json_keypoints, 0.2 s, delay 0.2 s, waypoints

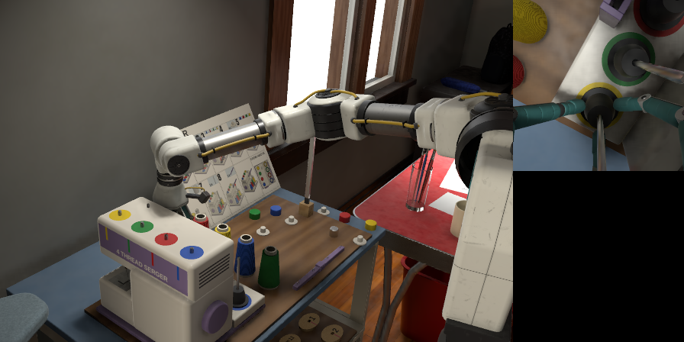R 693 -193 860, 0 1 -100, 23 97 1, 37, tips 0 -24 198, 22 13 199, -21 12 199. Base. Camera 67 786 1668, 35 -83 -44, -91 -41 4
{"arm": {"points": [692.7, -194.2, 980.1, 686.8, -220.7, 859.8, 699.7, -165.6, 860.4], "thumb": [0.0, -23.7, 198.4], "index": [22.5, 13.2, 199.1], "middle": [-20.8, 12.5, 198.5]}, "base": [0.0, 0.0, 0.000]}

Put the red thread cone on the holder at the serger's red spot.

{"arm": {"points": [691.9, -219.3, 1063.2, 682.0, -259.3, 943.3, 701.5, -179.4, 943.2], "thumb": [0.0, -36.7, 199.5], "index": [32.5, 19.2, 200.1], "middle": [-31.8, 18.5, 199.6]}, "base": [0.1, -0.5, 0.000]}
